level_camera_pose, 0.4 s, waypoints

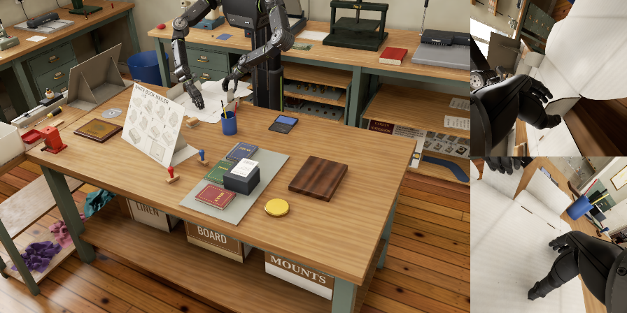R -300 1137 2129, 0 100 0, 63 0 -78, 81, tips 13 -11 103, 18 89 104, 3 90 105, -10 90 102, -24 88 86. L -109 1093 2184, -17 93 -33, 84 -4 -54, 33, tips 13 -16 104, 18 -62 105, 3 -62 105, -10 -64 103, -23 -65 92. Base. Camera 1155, -4 58 81, 100 7 0
R425784782500600500563500422081t500500500i500500500m500500500r500500500l500500500 L473773796483593467584496446033t500500500i500500500m500500500r500500500l500500500 B500500500

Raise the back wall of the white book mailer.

R425785782500600500563500422081t500501500i499500500l501499500 L473773796483593467584497446022t500495500i500506500m500506500r500508500l500507500
